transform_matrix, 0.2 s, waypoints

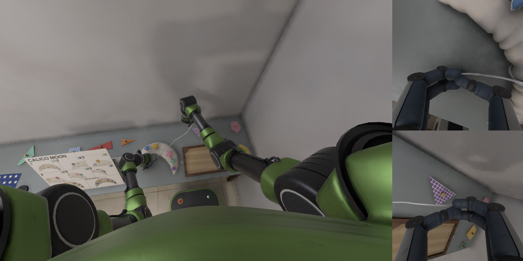R 612 -78 157, 26 -43 -86, 45 -74 51, 0, tips 0 -3 127, 12 0 129, -12 1 129. L 389 273 8, 0 0 -100, 46 -89 0, 0, tips 0 4 126, 12 -3 129, -12 -1 129. Base. Head -8 62. Camera 97 -8 993, 46 -7 -88, -14 -99 0
right matrix: 0.854 0.451 0.261 0.612 0.521 -0.735 -0.434 -0.078 -0.004 0.506 -0.862 0.157; gripper: 0.000; thumb: 0.000 -0.003 0.127; index: 0.012 0.000 0.129; middle: -0.012 0.001 0.129
left matrix: 0.887 0.462 -0.002 0.389 0.462 -0.887 0.004 0.273 0.000 -0.005 -1.000 0.008; gripper: 0.000; thumb: 0.000 0.004 0.126; index: 0.012 -0.003 0.129; middle: -0.012 -0.001 0.129
base: 0.000 0.000 0.000
head: -0.139 1.082

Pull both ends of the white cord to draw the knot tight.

right matrix: 0.853 0.451 0.263 0.611 0.522 -0.736 -0.431 -0.076 -0.001 0.505 -0.863 0.146; thumb: 0.000 0.013 0.115; index: 0.012 -0.012 0.121; middle: -0.012 -0.011 0.121
left thumb: 0.000 -0.010 0.116; index: 0.012 0.010 0.121; middle: -0.012 0.009 0.121
